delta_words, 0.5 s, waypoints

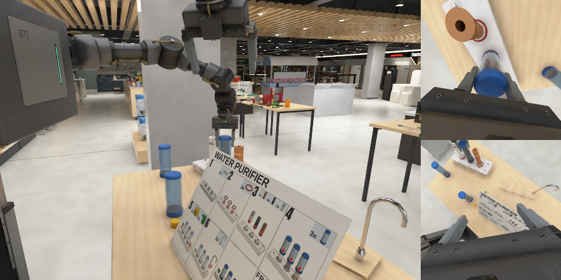R 26 -7 554, 15 86 48, 95 0 -30, 110. L 63 312 1100, 0 100 0, -100 0 9, 56. Base. Camera 480, 0 26 97, 100 0 0

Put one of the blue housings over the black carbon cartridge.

R right 0 tipaway 0 L left 1 down 1 away 1 ccw 31 open 15 B500500500
